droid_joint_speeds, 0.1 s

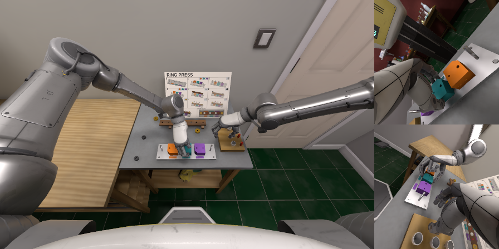R joints 90 73 -116 132 80 -18 -4, 493 -185 89, -1 0 -100, 21 98 -1, 51, tips 13 18 134, 25 86 135, 7 86 135, -11 43 71. L joints 93 34 -122 92 -26 54 24, 448 6 45, -1 -34 -94, 100 0 -1, 50, tips 13 -16 133, 27 -82 136, 7 -82 135, -11 -47 60. Torso joints 712. Base. Head 0 50. Camera 133 -1 606, 64 0 -77, 0 -100 0

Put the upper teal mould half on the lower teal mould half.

[-0.59, -0.22, 0.63, -0.09, -1.26, -0.46, 1.63, 0.67, 0.000, 0.000, 0.000, 0.000, 0.000, 0.000, 0.000, 0.000, 0.000, 0.000, 0.011, -0.008, 0.00, 0.01, 0.00, 0.01, 0.00, 0.00, 0.00, 0.53, -0.001, 0.016, 0.001, -0.012, -0.029, -0.008, 0.001, -0.021, 0.002, 0.000, 0.000, 0.000, -0.004, 0.000, 0.000, 0.00, 0.00, 0.00]
